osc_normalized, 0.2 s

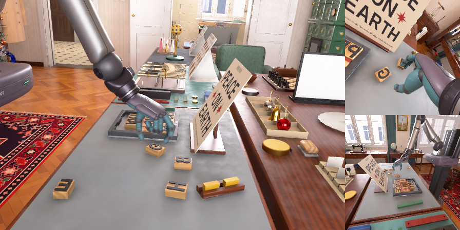R 552 26 76, 7 0 -100, 99 -10 7, 59, tips 14 10 124, 24 84 125, 6 84 125, -10 40 66, -21 39 60. Base. Camera 624 -710 434, -3 93 -36, 100 5 5

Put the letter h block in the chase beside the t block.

[0.140, -0.283, 0.001, 0.008, 0.042, -0.031, -0.24, 0.000, 0.000, 0.000, 0.000, 0.000, 0.000, 0.000, 0.000, 0.000, 0.000, 0.000, 0.000, 0.000, 0.000, 0.000, 0.000, 0.000, 0.000]
